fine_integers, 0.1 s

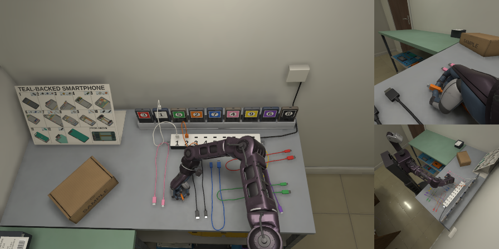R 395 -314 4, -36 50 -79, 82 57 0, 0, tips 14 31 90, 16 46 91, 5 37 55, -8 34 49, -18 34 44. Base. Camera 160 25 1240, 23 -47 -85, -95 -31 -8
39519,-31361,400,-11664,-22366,-3975,0,1435,3076,9021,1559,4606,9150,542,3676,5467,-821,3444,4943,-1772,3415,4429,0,0,0

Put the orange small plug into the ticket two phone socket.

39366,-30385,347,-13561,-21460,-4641,51,1530,3478,8835,1619,4235,8948,537,3676,5455,-827,3458,4928,-1743,3445,4439,2,-2,2
